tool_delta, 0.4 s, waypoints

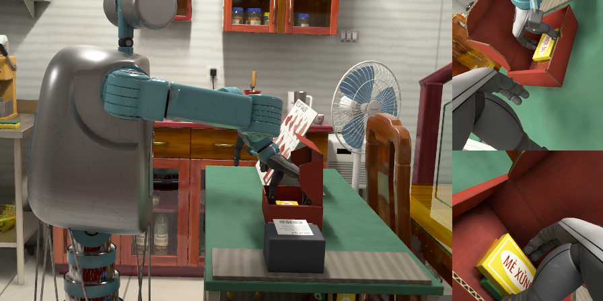R 188 459 1678, 0 97 -24, 100 0 2, 68, tips 16 4 125, 21 87 126, 4 87 125. L 87 402 1898, 0 100 0, -78 0 63, 90, tips 15 6 124, 21 -100 125, 4 -99 125. Base. Camera 510, 1 19 98, 100 -4 0

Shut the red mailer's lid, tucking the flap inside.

R497500489499500500505t500498500i500503500m500503500 L500500500500500500501t500500500i500500500m500500500 B500500500
